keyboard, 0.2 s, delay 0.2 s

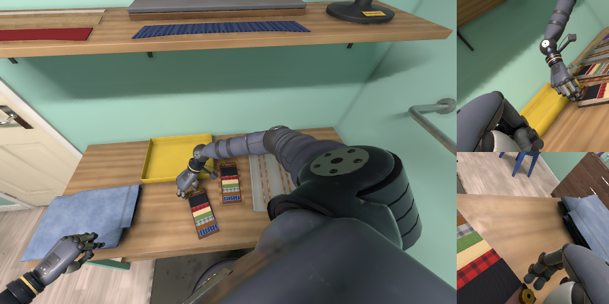R -175 746 348, 1 100 0, -76 1 -64, 32, tips 15 24 124, 24 70 125, 6 70 125, -10 40 66, -21 39 59. L -400 605 104, 22 87 44, -40 49 -77, 0, tips 21 -44 80, 18 -48 125, 6 -44 75, -10 -40 66, -22 -38 60. Base. Head -42 52. Camera 795, 0 79 62, 100 0 0

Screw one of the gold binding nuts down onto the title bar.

R> a1 f2 q15 x14 thumb 0 2 0 index 0 -4 0 middle 0 -4 0
